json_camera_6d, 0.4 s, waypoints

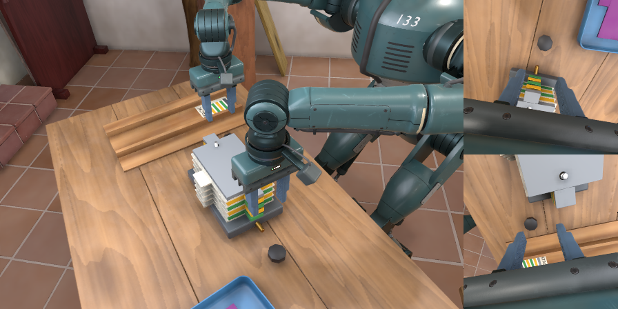R -27 -101 888, 5 73 68, -87 36 -32, 49. L 64 84 683, 6 73 68, -88 37 -31, 49. Base. Camera 671, -7 -73 -68
{"right": {"position": [-0.027, -0.101, 0.888], "rotation": [0.484, 0.581, -0.654, -0.874, 0.362, -0.325], "gripper": 0.049}, "left": {"position": [0.064, 0.084, 0.683], "rotation": [0.480, 0.577, -0.661, -0.875, 0.369, -0.313], "gripper": 0.049}, "base": [0.000, 0.000, 0.000]}

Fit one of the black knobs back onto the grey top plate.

{"right": {"position": [-0.008, -0.081, 0.957], "rotation": [0.476, 0.585, -0.656, -0.877, 0.364, -0.312], "gripper": 0.049}, "left": {"position": [0.084, 0.151, 0.699], "rotation": [0.478, 0.575, -0.664, -0.876, 0.369, -0.311], "gripper": 0.049}, "base": [0.000, 0.000, 0.000]}
